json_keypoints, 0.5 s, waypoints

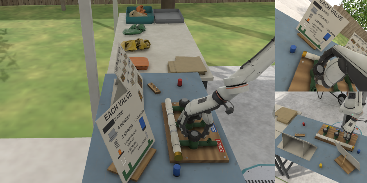R 660 184 942, 0 0 -100, 96 -27 0, 52, tips 21 30 176, 33 102 178, 9 103 178, -14 61 79, -31 59 72. Base. Camera 887 1140 1723, 2 -86 -51, -100 -2 -1
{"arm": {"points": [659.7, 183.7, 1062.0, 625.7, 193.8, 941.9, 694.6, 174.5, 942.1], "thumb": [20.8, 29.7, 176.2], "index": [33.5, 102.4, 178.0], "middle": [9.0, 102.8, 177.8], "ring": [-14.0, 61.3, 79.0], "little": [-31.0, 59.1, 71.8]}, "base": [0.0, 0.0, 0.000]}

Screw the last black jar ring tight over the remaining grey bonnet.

{"arm": {"points": [672.1, 198.7, 1065.3, 649.7, 205.3, 943.8, 707.9, 188.8, 947.2], "thumb": [20.8, 29.1, 176.3], "index": [33.3, 103.0, 177.7], "middle": [8.9, 102.9, 177.7], "ring": [-14.3, 61.8, 78.5], "little": [-30.4, 59.0, 71.9]}, "base": [-0.1, -0.1, 0.000]}
